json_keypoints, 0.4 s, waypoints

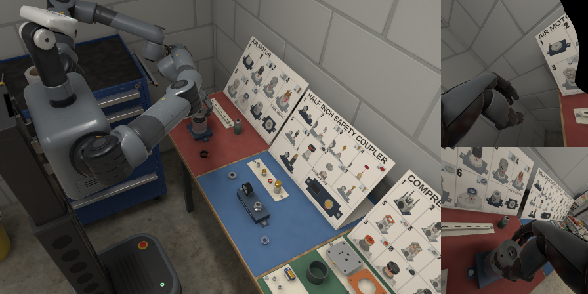R 524 154 948, 1 1 -100, 65 -76 0, 59, tips 17 10 124, 27 86 125, 6 85 124, -13 42 57. L 590 406 1013, 34 17 -93, -82 -44 -38, 26, tips 17 -26 123, 25 -68 124, 6 -68 124, -13 -41 67. Base. Camera 28 -845 1861, 36 60 -71, 86 -52 0
{"right": {"points": [523.4, 152.6, 1067.8, 498.7, 183.8, 948.0, 549.7, 124.1, 947.7], "thumb": [16.5, 10.4, 123.6], "index": [27.2, 86.2, 124.6], "middle": [5.6, 84.7, 124.2], "ring": [-13.5, 41.9, 56.9]}, "left": {"points": [549.6, 385.7, 1124.6, 571.3, 395.6, 1004.8, 609.0, 415.8, 1022.2], "thumb": [16.5, -25.7, 123.4], "index": [25.5, -68.5, 124.1], "middle": [5.6, -68.3, 124.4], "ring": [-13.1, -40.5, 66.7]}, "base": [0.0, 0.0, 0.000]}

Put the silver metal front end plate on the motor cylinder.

{"right": {"points": [518.4, 155.0, 1058.7, 501.0, 180.2, 938.4, 542.9, 132.0, 939.2], "thumb": [18.9, 32.5, 120.6], "index": [26.2, 73.9, 123.8], "middle": [5.6, 74.2, 122.4], "ring": [-13.2, 41.1, 57.3]}, "left": {"points": [550.7, 385.2, 1124.7, 571.5, 395.7, 1004.7, 609.2, 416.4, 1022.0], "thumb": [16.6, -25.7, 123.4], "index": [25.9, -68.4, 124.2], "middle": [5.6, -68.3, 124.5], "ring": [-13.3, -40.7, 66.0]}}
